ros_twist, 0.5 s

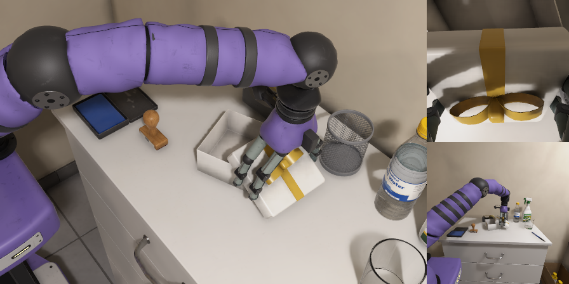R 399 513 62, -8 0 -100, 3 100 -1, 126, tips 18 -76 145, 18 68 147, -18 68 148, -18 -71 146. Camera 747 87 739, -51 41 -75, 63 78 0

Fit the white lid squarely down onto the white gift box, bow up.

twist: {linear: {x: -0.108, y: -0.004, z: 0.081}, angular: {x: 0.09, y: -0.74, z: 0.50}}
gripper: {position: 0.114}
thumb: {thumb_x: 0.000, thumb_y: 0.000, thumb_z: 0.000}
index: {index_x: 0.000, index_y: 0.000, index_z: 0.000}
middle: {middle_x: 0.000, middle_y: 0.000, middle_z: 0.000}
ring: {ring_x: 0.000, ring_y: 0.000, ring_z: 0.000}
